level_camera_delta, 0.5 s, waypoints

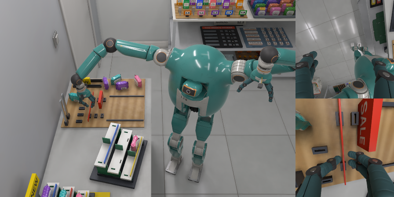R -410 1478 1341, 19 98 -1, 98 -19 -1, 15, tips 0 -17 145, 12 15 146, -12 15 146. L 497 1021 990, 0 100 0, -93 0 38, 126, tips 0 75 145, 12 -74 147, -12 -74 147. Base. Camera 1543, -1 73 69, 100 1 0

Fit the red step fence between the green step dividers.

R500523499500500500492t500505500i500496500m500496500 L500500500 B500500500
